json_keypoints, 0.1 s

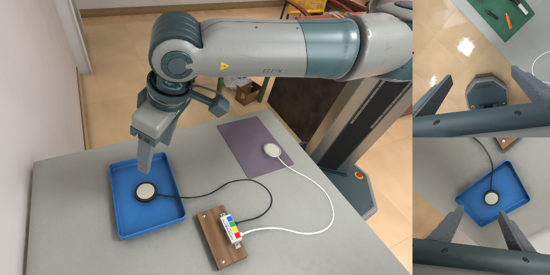R 611 -734 138, -3 -20 -98, 99 -16 0, 76. L 672 -22 313, 0 0 -100, 0 -100 0, 128. Camera 900 -586 542, -67 -10 -74, -24 97 9
{"right": {"points": [615.1, -709.7, 255.1, 564.1, -726.5, 137.6, 658.5, -742.1, 137.8]}, "left": {"points": [672.3, -22.2, 432.7, 672.1, -95.9, 312.6, 671.9, 52.1, 312.8]}}

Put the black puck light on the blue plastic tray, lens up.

{"done": true}
